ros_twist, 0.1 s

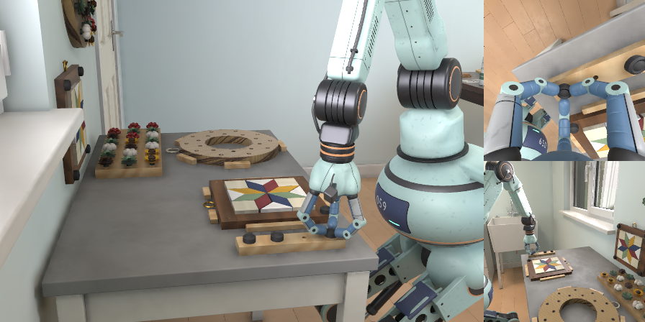R 309 238 22, 0 -1 -100, 49 -87 0, 19, tips 0 -17 131, 15 9 131, -15 9 131. Base. Camera 698 997 443, -26 -91 -32, -96 27 1

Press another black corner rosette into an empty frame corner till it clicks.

twist: {linear: {x: 0.000, y: 0.000, z: 0.000}, angular: {x: 0.00, y: 0.00, z: 0.00}}
gripper: {position: 0.004}
thumb: {thumb_x: 0.000, thumb_y: 0.000, thumb_z: 0.000}
index: {index_x: 0.000, index_y: 0.000, index_z: 0.000}
middle: {middle_x: 0.012, middle_y: -0.001, middle_z: 0.001}
cmd_vel: {linear: {x: 0.000, y: 0.000}, angular: {z: 0.00}}
